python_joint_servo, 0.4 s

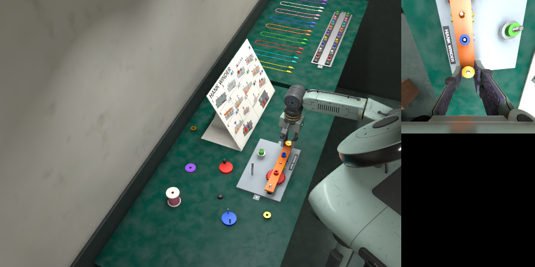R joints 88 108 -87 115 108 -85 95, 610 -206 68, 0 1 -100, 93 36 0, 25. Torso joints 601. Base. Camera -140 713 1361, 57 -38 -73, -60 -80 -6
arm.servo_j([1.532, 1.890, -1.519, 2.005, 1.892, -1.482, 1.663])
arm.gripper.move(0.025)
torso.move(0.601)
base.move(0.000, 0.000, 0.000)

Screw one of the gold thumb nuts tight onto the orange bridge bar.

arm.servo_j([1.534, 1.890, -1.519, 2.004, 1.892, -1.482, 1.669])
arm.gripper.move(0.038)
